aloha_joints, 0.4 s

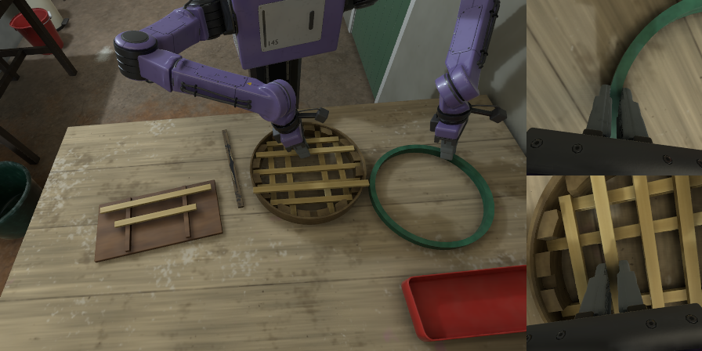R joints 110 42 70 108 89 70 -39, 488 -70 41, 7 36 -93, 98 -19 0, 15. L joints 129 40 37 94 77 72 64, 593 311 24, 26 23 -94, 64 -77 -1, 13. Torso joints 564. Camera 941 -254 702, -52 7 -85, 24 97 -6
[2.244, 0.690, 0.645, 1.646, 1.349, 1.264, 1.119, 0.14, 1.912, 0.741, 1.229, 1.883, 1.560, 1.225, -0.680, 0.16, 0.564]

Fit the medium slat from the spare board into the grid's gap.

[2.242, 0.696, 0.647, 1.646, 1.349, 1.257, 1.121, 0.00, 1.898, 0.738, 1.223, 1.881, 1.554, 1.210, -0.675, 0.00, 0.564]
